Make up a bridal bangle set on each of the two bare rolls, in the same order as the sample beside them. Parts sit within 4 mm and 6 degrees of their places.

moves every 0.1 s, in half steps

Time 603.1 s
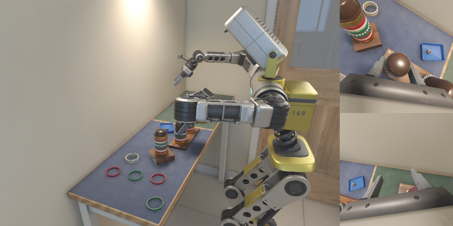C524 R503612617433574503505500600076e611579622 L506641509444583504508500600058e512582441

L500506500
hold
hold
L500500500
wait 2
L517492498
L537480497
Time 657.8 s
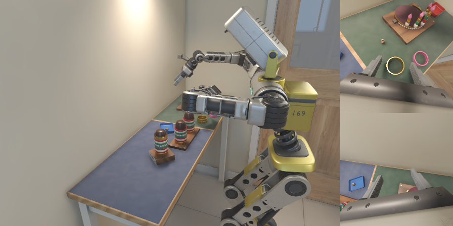C524 R503612617433574503505500600076e611579622 L541644572482575564596500527076e520588473

L505520513
L501508506502500499500
hold
L499500498
hold
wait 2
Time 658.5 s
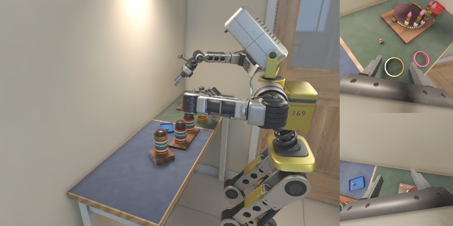C524 R503612617433574503505500600076e611579622 L542646573482574564596500527076e520590474

L499522498
L500540496
L501536497
L500522500
hold
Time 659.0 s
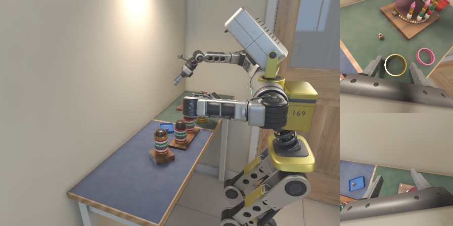C524 R503612617433574503505500600076e611579622 L542653573482574564596500527076e521594475

hold
hold
L500500500500500500480
hold
hold
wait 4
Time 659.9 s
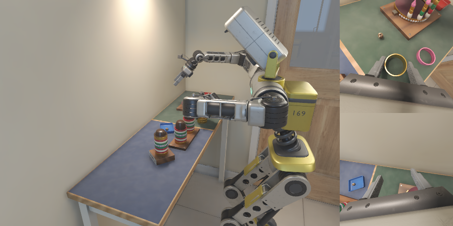C524 R503612617433574503505500600076e611579622 L542653573482574564596500527058e521594475

hold
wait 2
L499484498
L495464494
L485444479500496500500
L476432463500492500500
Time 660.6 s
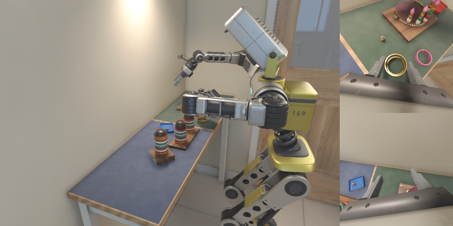C524 R503612617433574503505500600076e611579622 L541648572482574564596500527058e519589472

L468428451500482500500
L465430446498472501500
L464434444498466501500
L464438444500464500500
L463442445500464500500
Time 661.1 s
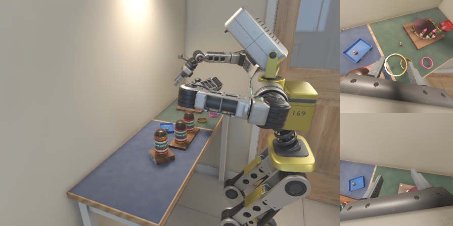C524 R503612617433574503505500600076e611579622 L531627556466574558586500551058e516577462

L462444443500466500500
L461456441500470500500
L461470441500476500500
L467494449500484500500
L474510459
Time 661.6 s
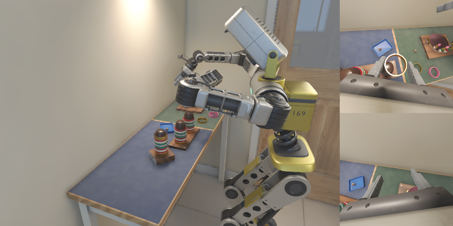C524 R503612617433574503505500600076e611579622 L522617542453574548572500570058e514571451

L485518474497498499500
L491514487
hold
hold
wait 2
L500502500
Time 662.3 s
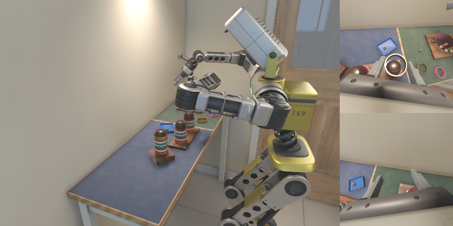C524 R503612617433574503505500600076e611579622 L519620537453575547570500571058e514573447

hold
hold
hold
L502518499
L502538499
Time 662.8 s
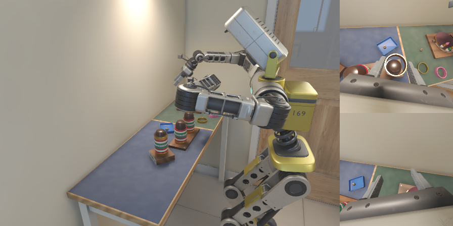C524 R503612617433574503505500600076e611579622 L519623537453575546570500571058e513574447

L502550499501500502500
L500550500
L500536500
L499520498500500500517
hold
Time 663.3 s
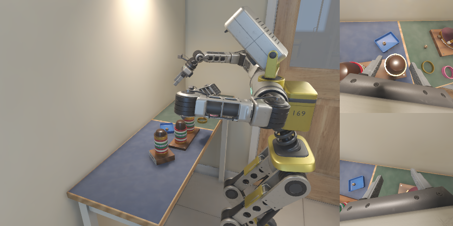C524 R503612617433574503505500600076e611579622 L519633537452574547570500571075e513580448

hold
hold
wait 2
L505482497
L511464495
L519442497500502500500
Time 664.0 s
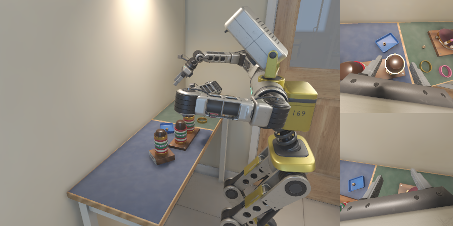C524 R503612617433574503505500600076e611579622 L520627536452574547570500571075e513578447

L526432502500506500500
L531442520500510500500
L531464538500514500500
L531492560500520500500
L535518577500526500500
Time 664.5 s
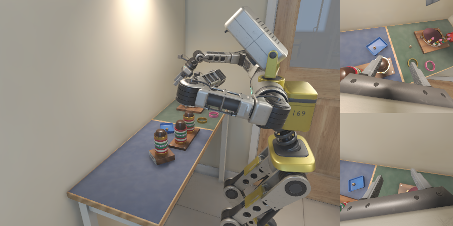C524 R503612617433574503505500600076e611579622 L529618546459574553579500561075e515571453

L537542580500530500500
L534558575502532499500
L530570568502532499500
L528576562500530500500
L526576554500528500500
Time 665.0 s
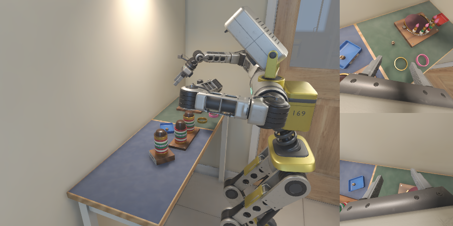C524 R503612617433574503505500600076e611579622 L537633564474575561592500539075e517581467

L523574544502522499500
L519564533502514499500
L515550524500508500500
L510534515
L505522509
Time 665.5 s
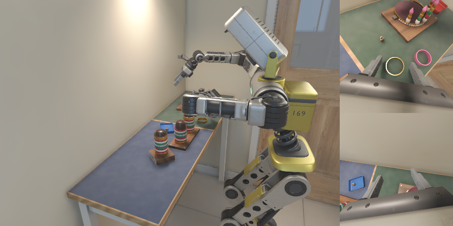C524 R503612617433574503505500600076e611579622 L541649572482575564596500527075e520591474

L502510504
hold
hold
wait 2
L500520500
L500540500
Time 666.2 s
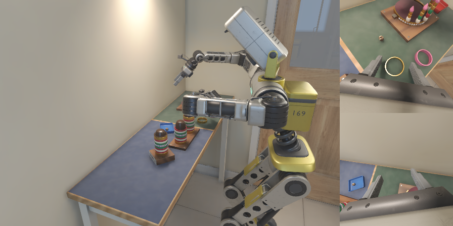C524 R503612617433574503505500600076e611579622 L541651573482574564596500527075e521593475

L500538500
L500522500
hold
L500502500
hold
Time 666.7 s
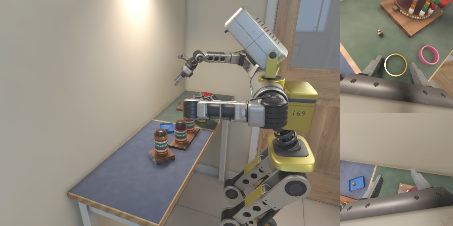C524 R503612617433574503505500600076e611579622 L542656573482574564596500527075e521596475

L500500500500500500480
hold
hold
hold
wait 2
L499482498
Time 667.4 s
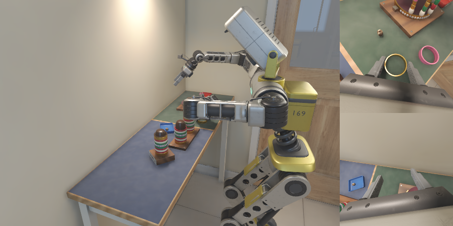C524 R503612617433574503505500600076e611579622 L542656573482575564596500527058e521596475

L496460493
L489432483
L484412472
L475408456
L470414446500498500500
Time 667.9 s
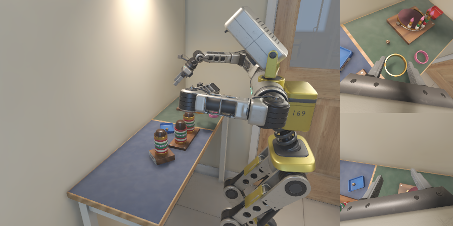C524 R503612617433574503505500600076e611579622 L537636565482574564596500527058e517584467

L464424435500494500500
L461432428500492500500
L456440424500492500500
L454446420500492500500
L453456416500490500500
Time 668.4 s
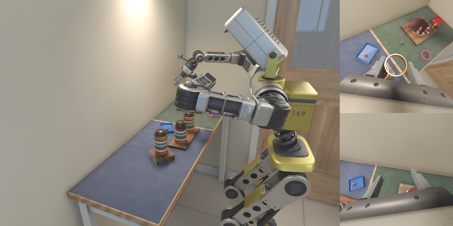C524 R503612617433574503505500600076e611579622 L526618544477574563594500534058e513572445

L451466413500490500500
L449480409498490501500
L448490408498492501500
L451502413500492500500
L457514421499494498500
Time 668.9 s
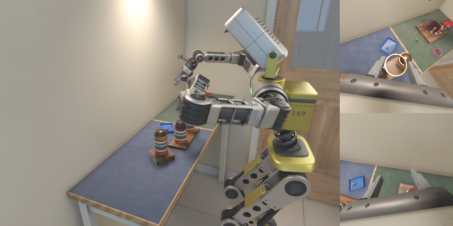C524 R503612617433574503505500600076e611579622 L514615522472574561591500541058e517572418

L466522439499496498500
L474524455
L483522471
L490516485
L496508493
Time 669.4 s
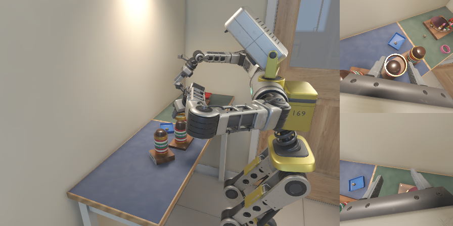C524 R503612617433574503505500600076e611579622 L508621511472574561590500543058e521577406

hold
hold
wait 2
L500520500
L500540500
L500550500
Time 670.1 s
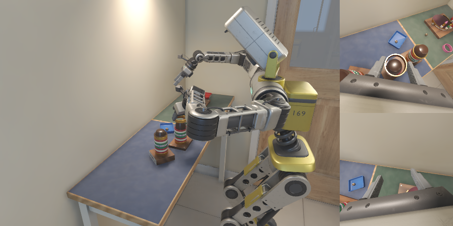C524 R503612617433574503505500600076e611579622 L508625511471574560590500543058e521579406

L502548499
L502536499
L500520500500500500517
hold
L500502500
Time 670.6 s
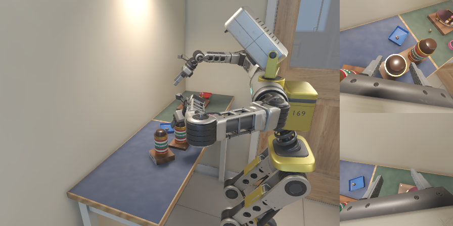C524 R503612617433574503505500600076e611579622 L508633511471574560590500543075e520584406

hold
hold
hold
L504488491
L509474482
L514454470
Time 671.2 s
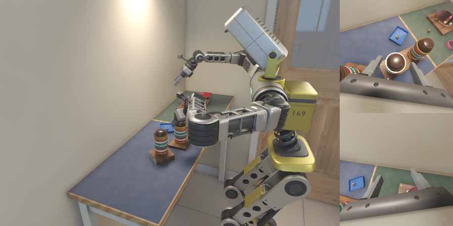C524 R503612617433574503505500600076e611579622 L509629508471574560590500543075e522583404

L518438461
L519434459
L517438464
L513448473
L511460481
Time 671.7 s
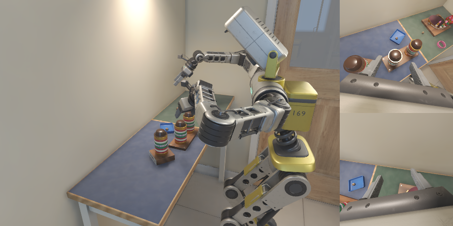C524 R503612617433574503505500600076e611579622 L513613499471574560590500543075e529576394

L507474487
L503484492
hold
L500498500
L500500500e502492499
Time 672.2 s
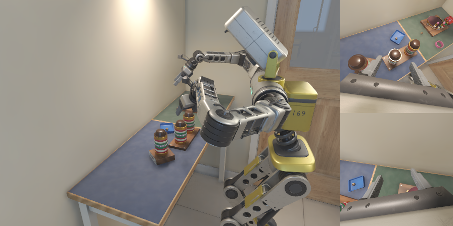C524 R503612617433574503505500600076e611579622 L514610497471574560590500543075e531575392

hold
hold
hold
hold
hold
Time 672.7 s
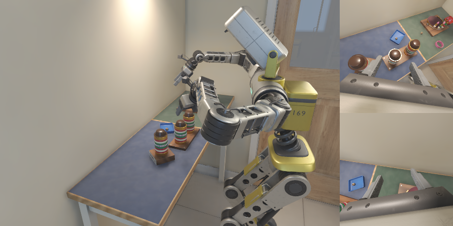C524 R503612617433574503505500600076e611579622 L514610497471574560590500543075e531574392

hold
hold
hold
hold
hold
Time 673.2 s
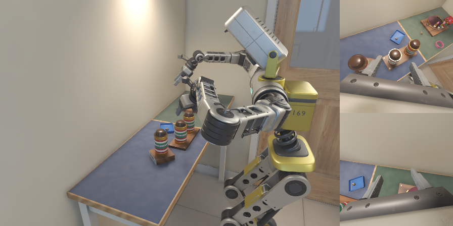C524 R503612617433574503505500600076e611579622 L514610497471574560590500543075e531574392

done
